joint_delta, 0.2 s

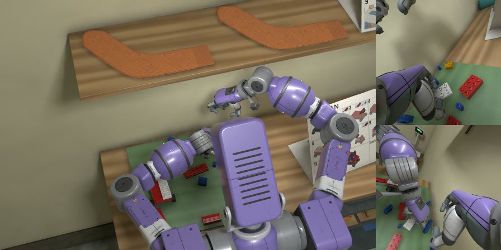R joints 130 41 -84 86 104 -66 -16, 588 -97 1013, 0 0 -100, 50 87 0, 25, tips 17 19 107, 17 75 107, 6 43 74, -10 40 66. L joints 105 24 -82 98 49 -65 45, 564 -45 846, 2 -1 -100, -84 54 -2, 16, tips 17 -25 107, 17 -67 108, 6 -45 63, -10 -42 56. Torso joints 347. Base. Camera -371 313 2361, 57 -16 -81, -28 -96 0

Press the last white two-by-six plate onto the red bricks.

R500500500500500500500501t500500500m500500499r500500499 L512582517557598534369485t500495498i501507497m500500500r500501500
